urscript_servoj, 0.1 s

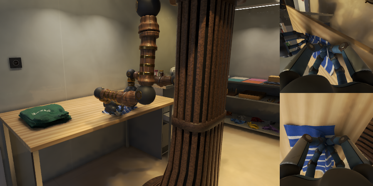R joints -20 7 6 91 -1 -99 -133, 578 -104 826, 0 0 -100, -85 53 0, 12, tips 0 -16 174, 12 1 173, -2 15 173, -14 -2 173. L joints -34 -11 34 97 53 -78 -38, 512 88 834, 17 -72 -67, -80 30 -52, 1, tips 0 13 175, 10 1 173, 0 -7 172, -11 4 174. Torso joints 549. Base. Camera -629 1035 1319, 68 -70 -22, -72 -70 0
servoj([-0.3567, 0.1300, 0.1006, 1.5929, -0.0122, -1.7200, -2.3284]) # right
rq_move(240) # right
set_thumb([0.000, -0.016, 0.174]) # right
set_index([0.012, 0.001, 0.173]) # right
set_middle([-0.002, 0.015, 0.173]) # right
set_ring([-0.014, -0.002, 0.173]) # right
servoj([-0.5926, -0.1907, 0.5924, 1.6923, 0.9329, -1.3697, -0.6558]) # left
rq_move(254) # left
set_thumb([0.000, 0.013, 0.175]) # left
set_index([0.010, 0.001, 0.173]) # left
set_middle([0.000, -0.007, 0.172]) # left
set_ring([-0.011, 0.004, 0.174]) # left
set_torso([0.549])
set_base([0.000, 0.000, 0.0000])

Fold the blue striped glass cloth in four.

servoj([-0.3525, 0.1294, 0.1028, 1.5897, -0.0164, -1.7159, -2.3340]) # right
rq_move(255) # right
set_thumb([0.000, -0.007, 0.169]) # right
set_index([-0.001, 0.000, 0.164]) # right
set_middle([0.000, 0.000, 0.165]) # right
set_ring([0.001, 0.000, 0.164]) # right
servoj([-0.5920, -0.1911, 0.5952, 1.6928, 0.9319, -1.3743, -0.6583]) # left
rq_move(255) # left
set_thumb([0.000, -0.010, 0.158]) # left
set_index([-0.021, 0.000, 0.148]) # left
set_middle([0.000, 0.022, 0.148]) # left
set_ring([0.022, 0.000, 0.147]) # left
